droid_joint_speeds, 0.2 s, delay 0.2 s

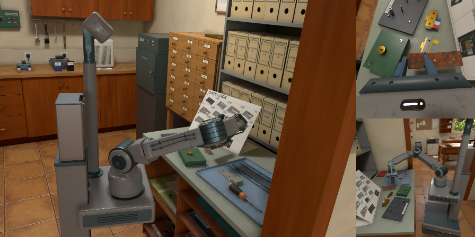R joints 32 63 76 92 -24 62 -77, 540 230 83, -28 57 -78, 90 43 -1, 40. Torso joints 391. Base. Camera -32 -1119 750, 25 91 -35, 97 -24 7

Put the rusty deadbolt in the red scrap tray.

[0.21, -0.22, -0.31, -0.08, 0.08, -0.61, 0.63, 0.73, 0.000, 0.000, 0.000, 0.00]
